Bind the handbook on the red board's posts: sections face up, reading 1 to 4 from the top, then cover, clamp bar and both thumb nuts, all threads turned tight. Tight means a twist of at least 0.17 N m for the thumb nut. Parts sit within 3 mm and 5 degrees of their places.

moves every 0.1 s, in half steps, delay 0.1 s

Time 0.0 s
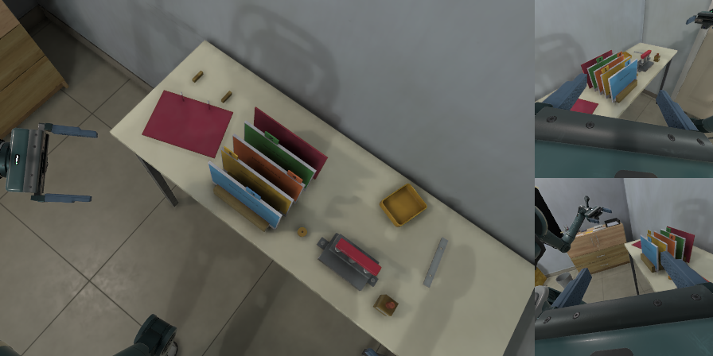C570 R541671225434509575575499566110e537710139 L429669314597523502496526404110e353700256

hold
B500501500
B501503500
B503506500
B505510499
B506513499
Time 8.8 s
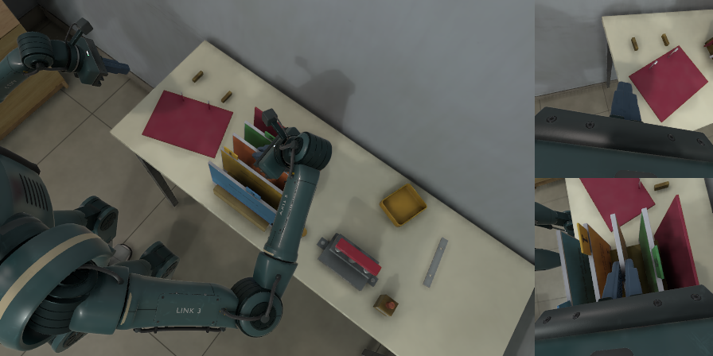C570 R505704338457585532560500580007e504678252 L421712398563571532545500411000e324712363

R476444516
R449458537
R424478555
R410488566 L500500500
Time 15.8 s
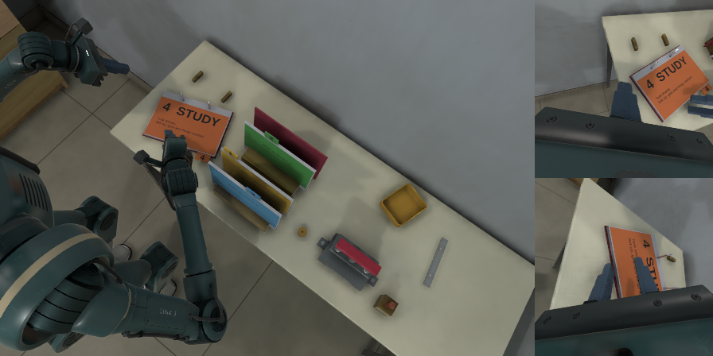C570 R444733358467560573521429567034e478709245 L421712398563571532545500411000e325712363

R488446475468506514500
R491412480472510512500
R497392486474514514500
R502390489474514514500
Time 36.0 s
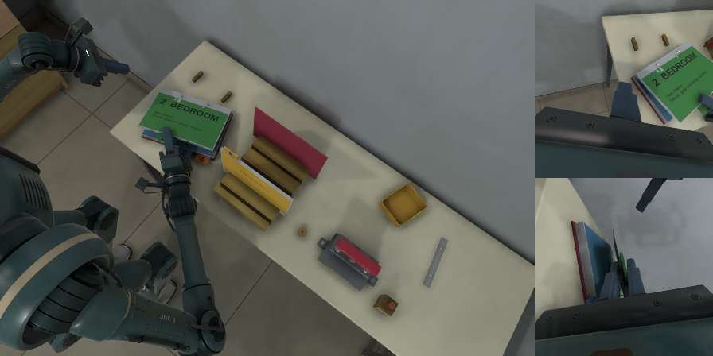C570 R445726362474503596501400503017e478708238 L421712398563571532545500411000e325712363

R500508506469502509500
R500510503465500511500e480514501
R500508500462500511500
R497508494462500511500
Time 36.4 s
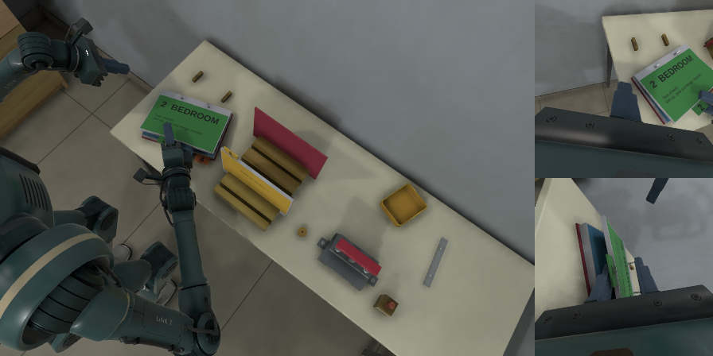C570 R446727363473523594508404526034e475710238 L421712398563571532545500411000e325712363

R497510492462500511500
R497510486462500511500
R497508483462500511500
R492508476462500511500
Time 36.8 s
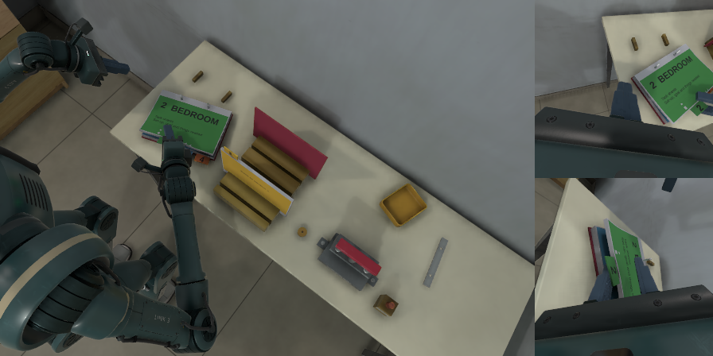C570 R445729361470545584516416551034e473712240 L421712398563571532545500411000e325712363

R491506469462500511500
R488500464464500512500
R487486461464502512500
R486448468469506512500
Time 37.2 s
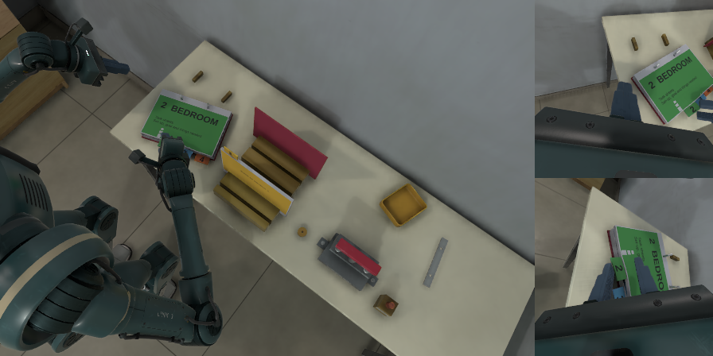C570 R443729354466563569523434572034e476711244 L421712398563571532545500411000e325712363

R491412478472510512500
R497394489472514515500
R508392497471516514500
R520400505469516515500
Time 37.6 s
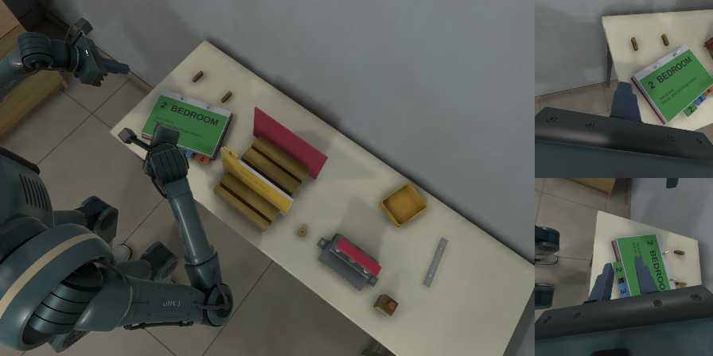C570 R442711350464573558535453581034e481709254 L421712398563571532545500411000e325712363

R531408510469516515500
R540428516468516517500
R549446518468516517500e539440558
R561464519468518517500e549430527
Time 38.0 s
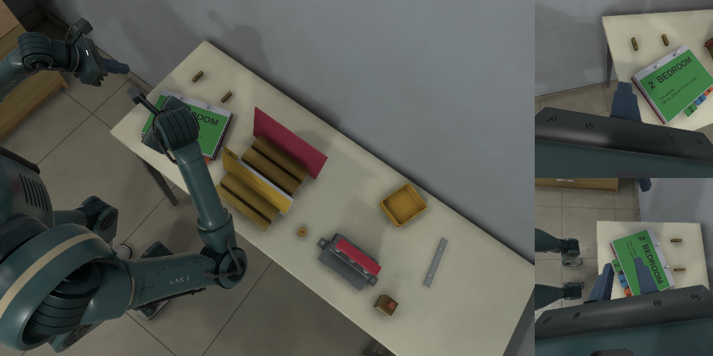C570 R449694353462581544549477584034e488700273 L421712398563571532545500411000e325712363

R575478513471518514500e554426501
R589490490478512512500e546442472
R597498464486508509500e536464444
R597502443e526480426
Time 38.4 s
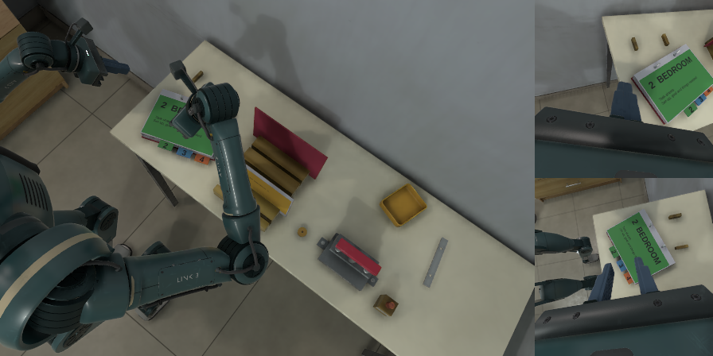C570 R465690353458585532559499581034e498686275 L421712398563571532545500411000e325712363

R594506435
R591508432
R589510435
R583518438499500499500
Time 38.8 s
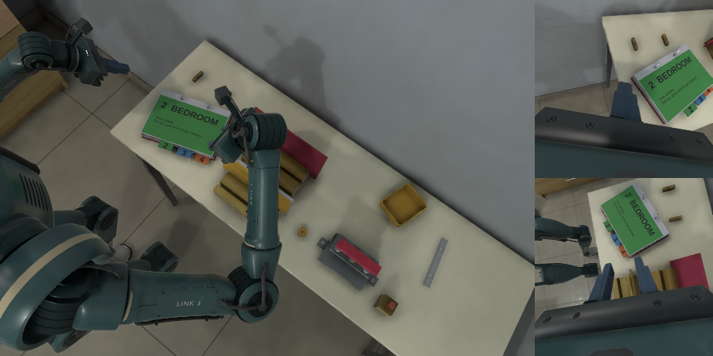C570 R485691339457584532560500580034e503682258 L421712398563571532545500411000e325712363

R572530447
R547548465
R522560485
R507558496
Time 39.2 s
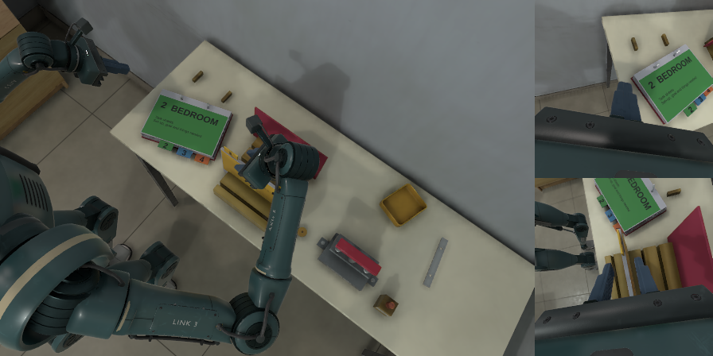C570 R498699329457585532560500580034e503679245 L421712398563571532545500411000e325712363

R504546498
R501526499
hold
hold
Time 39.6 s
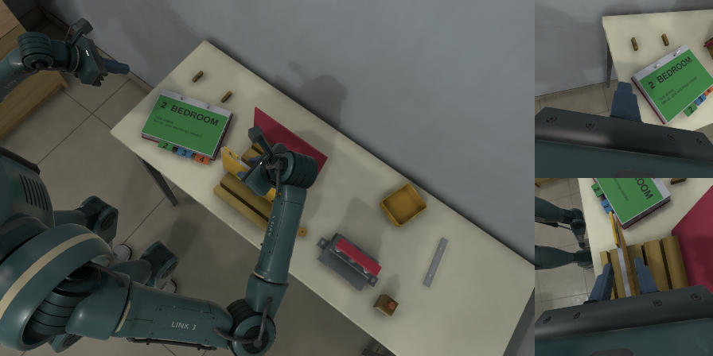C570 R499707329457585531560500580034e501682243 L421712398563571532545500411000e325712363

hold
R500500500500500500466
hold
hold
hold
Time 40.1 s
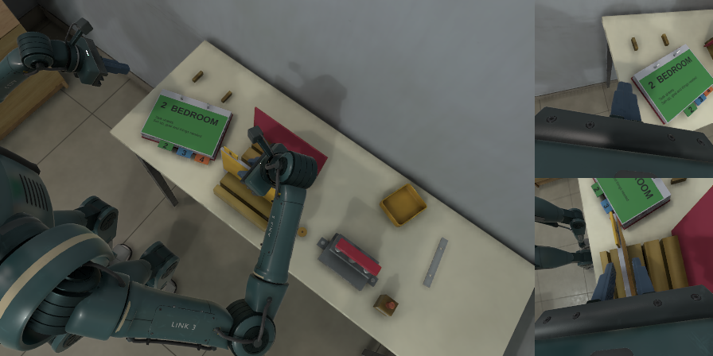C570 R499707329457585531560500580023e501682243 L421712398563571532545500411000e325712363

hold
hold
hold
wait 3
R500480500
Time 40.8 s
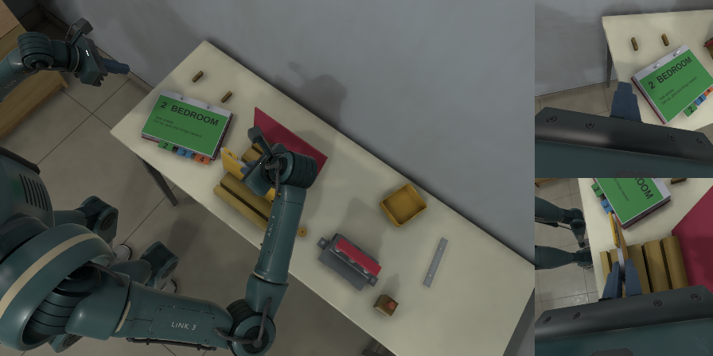C570 R499707329457585531560500580007e501682243 L421712398563571532545500411000e325712363

R499458501
R490444507e508492521
R475444518e507498531
R449460537e503506547
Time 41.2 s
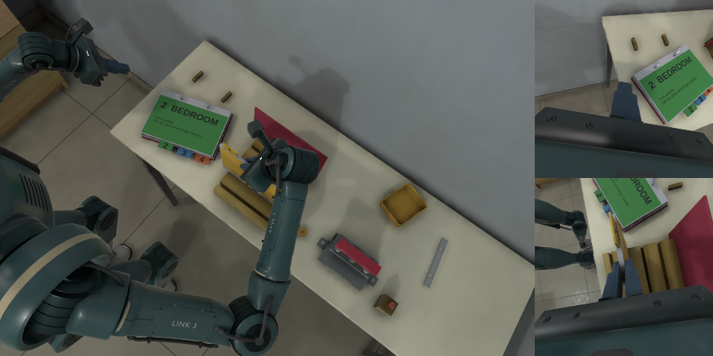C570 R498700330457585532560500580007e502680245 L421712398563571532545500411000e325712363

R425478556
R411488565
R410488566
R410488566
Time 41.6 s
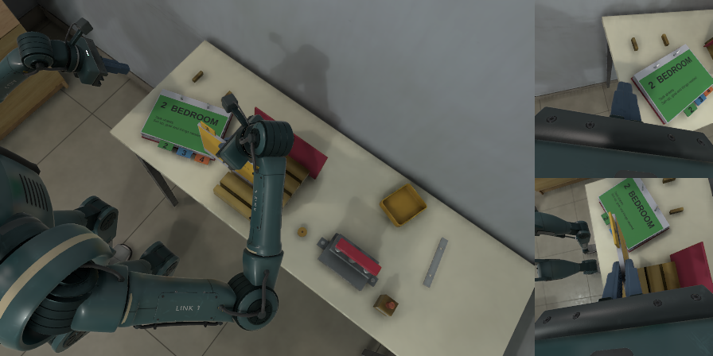C570 R484693340457585531560500580007e502682257 L421712398563571532545500411000e325712363

R412488568
R410490566506500497500
R414494562514498491500e474514569
R429500552522494485500e476518546
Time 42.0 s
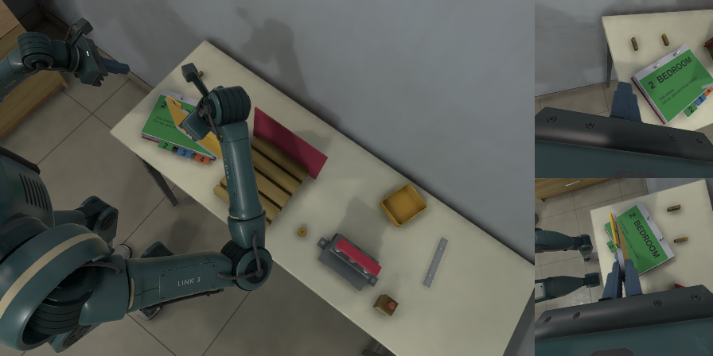C570 R465691354458585532559499580007e499684274 L421712398563571532545500411000e325712363

R446504540528492482500
R461508530532492481500
R471510522532492481500
R481514515532492481500
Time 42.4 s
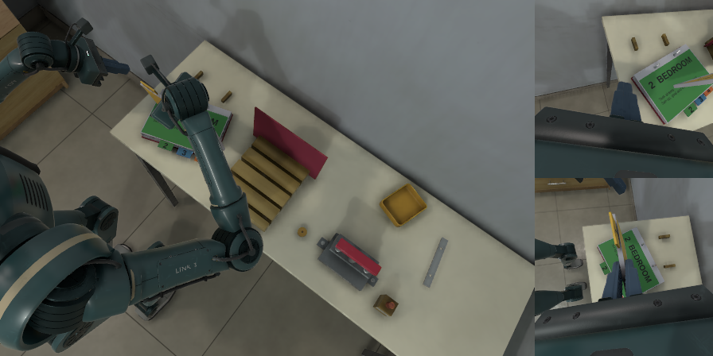C570 R453692363467582546554476581007e495688280 L421712398563571532545500411000e325712363

R486516509532492481500
R490516505533492482500
R493516504533492482500
R496518502533492482500
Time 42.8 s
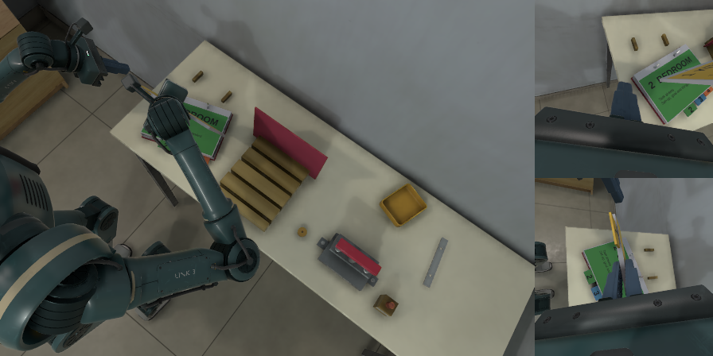C570 R449695366475573563544451575007e494693274 L421712398563571532545500411000e325712363

R497518500533494482500
R497518500533494482500
R497518500533492482500
R499520499533492482500
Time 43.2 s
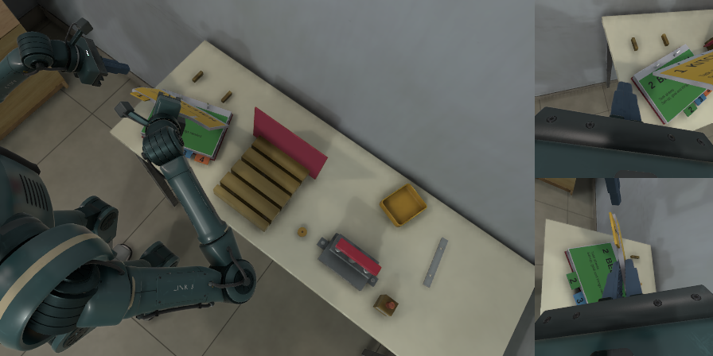C570 R448698366480559578533428562007e492697263 L421712398563571532545500411000e325712363

R499524499533492482500
R497528500535492483500
R497532500535492486500e463530443
R497534497535492486500e449538444
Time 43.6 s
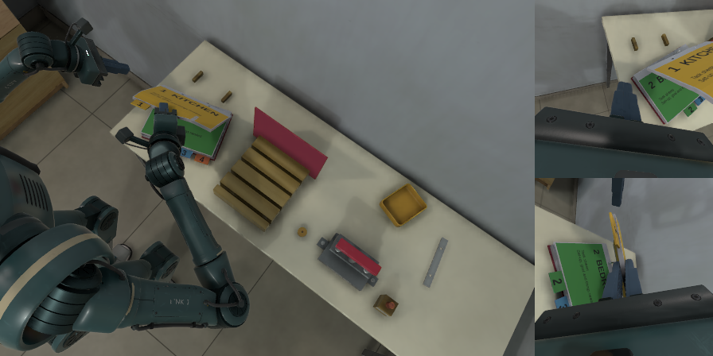C570 R448703366481540590519412543007e489701251 L421712398563571532545500411000e325712363

R494536497535492486500e443538449
R496538499535492486500e451530459
R497538497535494486500e464520471
R497536497532494489500e480510484
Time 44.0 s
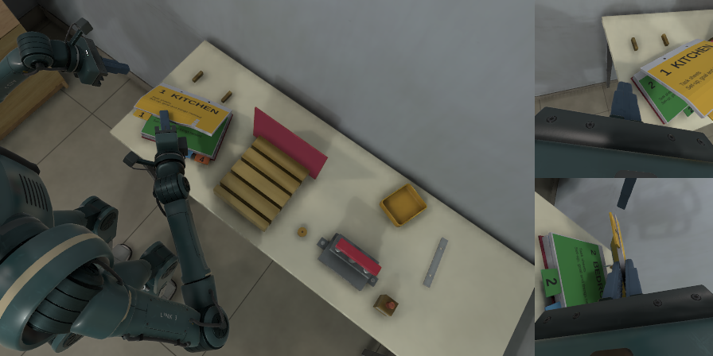C570 R447711366478518596507402520007e479708241 L421712398563571532545500411000e324712363

R497534497525494491500
R500532500515496495500
R500528500508498497500
R500516500504500498500
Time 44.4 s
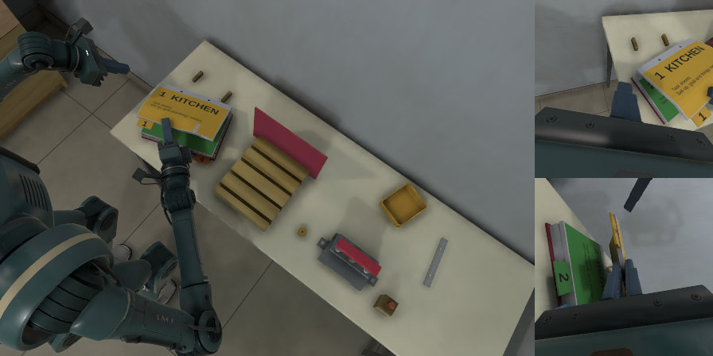C570 R446719365475502597501400502007e476710239 L421712398563571532545500411000e325712363

hold
hold
R500500500
hold
R497506492
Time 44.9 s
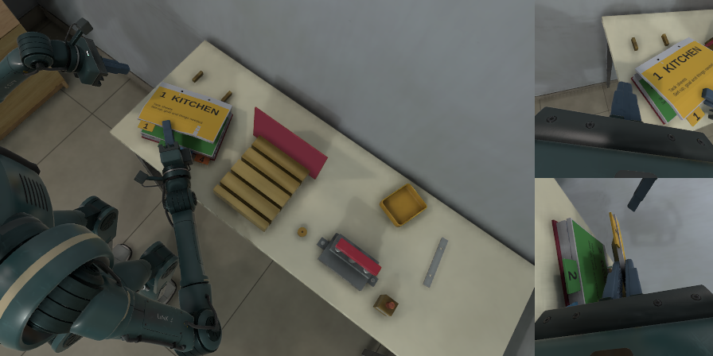C570 R446721365475500597500400500007e476710239 L421712398563571532545500411000e324712363

R495510485500498500500e508492491
R495512485e510492493
R498510490e506494497
R497510494e500498497
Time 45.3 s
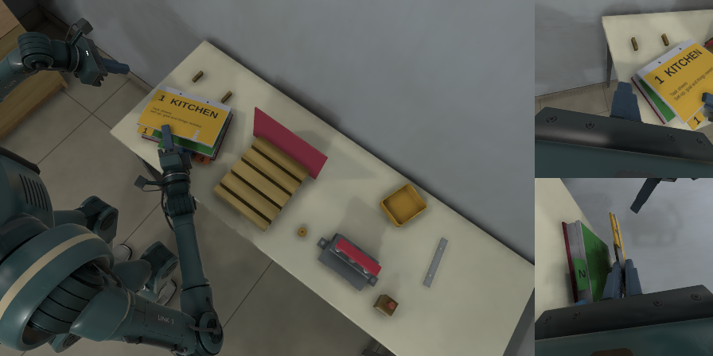C570 R445723363474500597500400500007e477709238 L421712398563571532545500411000e325712363

R497506494e501498499
R497506497e501500501
R497504500e502500504
R500504503e503498506
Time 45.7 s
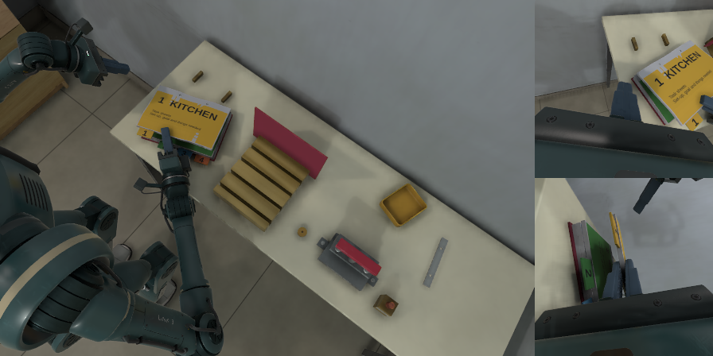C570 R445724362474500597500400501007e477709237 L421712398563571532545500411000e325712363

R503504503e506496505
R504504498e509494503
R506504497e508494500
Re506498500
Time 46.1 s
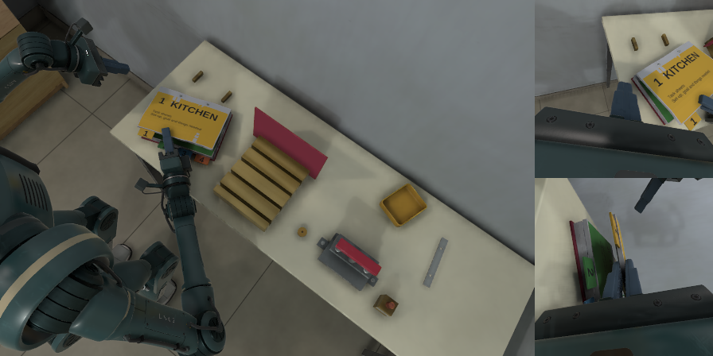C570 R445725362474500597500400500007e478708238 L421712398563571532545500411000e324712363

hold
hold
hold
R501500501494502503527
